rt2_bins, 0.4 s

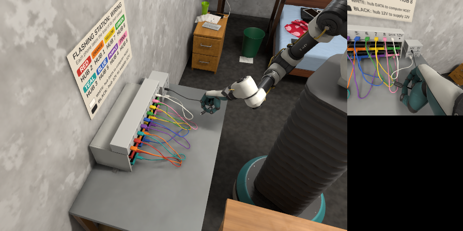R 347 -430 906, 44 -3 -90, -7 -100 0, 0, tips 18 38 107, 19 52 109, 6 45 63, -10 43 56, -22 41 51. Base. Camera 980 14 1768, -45 -47 -76, -72 70 0

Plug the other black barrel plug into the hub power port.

0 125 77 155 128 129 60 255 128 129 127 128 127 127 128 128 128 128 128 128 128 128 128 128 128 128
